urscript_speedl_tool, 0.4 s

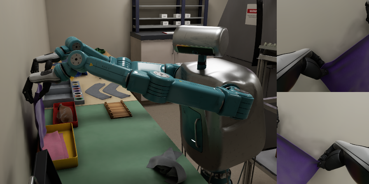R -437 308 1139, -29 91 -30, -89 -37 -26, 0, tips 14 39 125, 21 48 125, 4 49 127. L -376 322 921, -40 91 7, 89 37 25, 0, tips 16 -41 124, 21 -55 125, 4 -52 124. Base. Camera 589, 0 31 95, 100 0 0

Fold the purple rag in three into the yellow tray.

speedl(in_tool([-0.002, -0.003, 0.004, 0.00, 0.00, 0.00]), a=5) # right
rq_move(255) # right
set_thumb([0.000, 0.000, 0.000]) # right
set_index([0.000, 0.000, 0.000]) # right
set_middle([0.000, 0.000, 0.000]) # right
speedl(in_tool([-0.001, 0.004, 0.004, 0.00, 0.00, 0.00]), a=5) # left
rq_move(254) # left
set_thumb([0.000, 0.000, 0.000]) # left
set_index([0.000, 0.000, 0.000]) # left
set_middle([0.000, 0.000, 0.000]) # left
set_base([0.000, 0.000, 0.000])
